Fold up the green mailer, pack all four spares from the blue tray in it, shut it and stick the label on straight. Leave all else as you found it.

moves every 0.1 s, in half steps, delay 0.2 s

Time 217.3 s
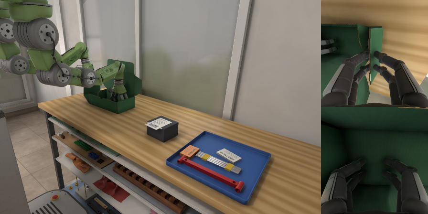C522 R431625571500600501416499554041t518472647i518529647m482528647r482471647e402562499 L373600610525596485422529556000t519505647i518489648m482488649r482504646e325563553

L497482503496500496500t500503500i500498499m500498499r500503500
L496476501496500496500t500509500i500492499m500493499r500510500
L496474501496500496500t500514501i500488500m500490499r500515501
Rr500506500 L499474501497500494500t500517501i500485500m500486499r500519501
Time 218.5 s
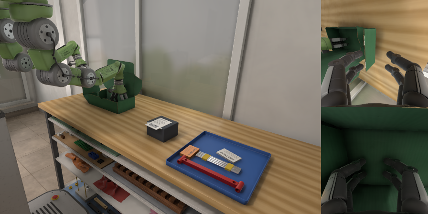C522 R431625571500600501416499554041t518472646i518529646m482528646r482472647e401562498 L358595621546582466434557548055t519535647i518464647m482465647r482535647e315552568

Rm500500501r500506499 L496590501483498475500
L501572499487498482500
Ri500497500 L503536497494500492500
L501508499500500497500
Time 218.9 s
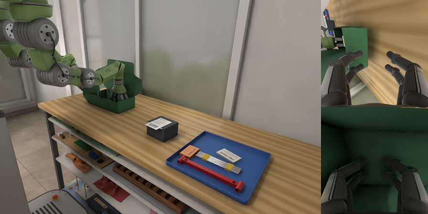C522 R430625571500600501416499554041t518471646i518528646m482528647r482475646e401562498 L357611623559567456445574539055t519535647i518465647m482465647r482535647e311558574

Rt500502500r500497500 L501500496
Ri500498501r500496501
Rm500501500r500496501 L516502487499498499500
Rt500502501i500499501r500497501 L538510470494496492500
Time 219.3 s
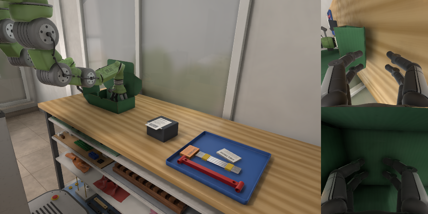C522 R430625571499600501416499554041t518471646i518527646m482527647r482475646e402562499 L357612623560566456446575539055t519535647i518465647m482465647r482535647e311558574

Rt500503501r500496501 L554512455492494483500
L562510449492494480500
Rt500503500r500496500 L561502451493490479500
L559490452494486475500
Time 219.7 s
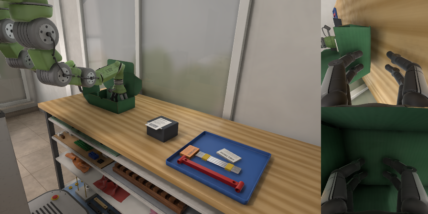C522 R430625571500600501416499554041t518471647i518528647m482528647r482473647e402561499 L366614615568558455453581534055t519535647i518465647m482464647r482535647e313564568

Ri500499500r500497500 L558480451499480476500
Rt500503500r500499500 L558472451501476479500
Rr500501500 L550472459507476487500
L535480470511482497500
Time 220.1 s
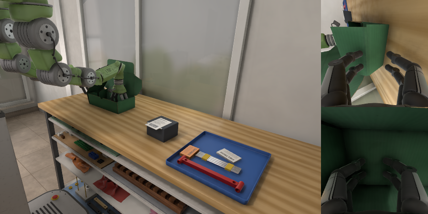C522 R430625571499600501416499554041t518471647i518528647m482528647r482471646e402561499 L379610605582546464462589527055t519535647i518465647m482464647r482535647e312574552

Ri500499500 L525486477514486503500
Rt500503499 L521488482514486506500
L517492483516486510500
L513494487518488513500
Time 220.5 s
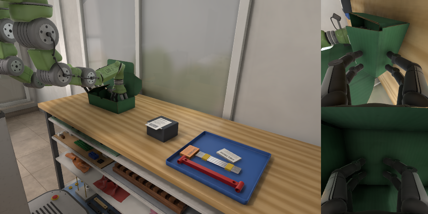C522 R431625571500600501416499554041t518472647i518528647m482528647r482472646e402561499 L384607601585548477459586529056t519536647i518465647m482464647r482535647e312578542

L509496489524488516500t500498500
Rt500501500 L509498489525486517500
Rr500502501 L509500489524488516500t500496500
Rt500500501 L509508492521490513500t500496499
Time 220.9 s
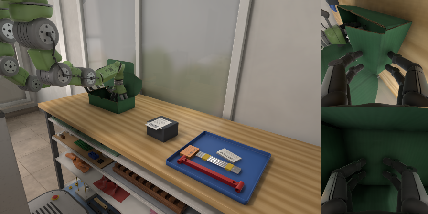C522 R430625571500600501416499554038t518474646i518528646m482528646r482471646e402562499 L386606599581559493448576538058t519538647i518465647m482464647r482535647e311580532

L507516493518492510500t500495499i500500499
Rt500499500r500502501 L507520493518492510500
L507520493514494509500
Li500501500
